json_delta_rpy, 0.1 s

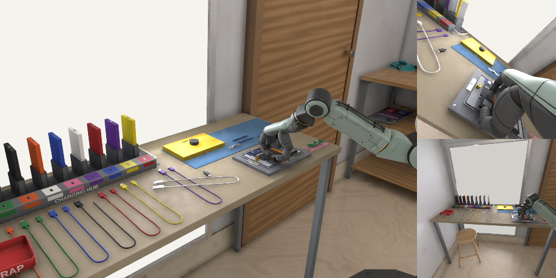R 523 -149 830, 2 -2 -100, 64 -77 3, 11, tips 22 34 129, 23 77 131, 8 52 78, -13 50 70. Base. Camera 767 991 1388, -2 -92 -39, -100 1 1

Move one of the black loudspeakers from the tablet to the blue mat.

{"arm": {"position": {"x": -2.9, "y": -12.9, "z": 4.2}, "grip": 0.00, "middle": {"middle_x": 0.0, "middle_y": 1.0, "middle_z": -0.7}}}
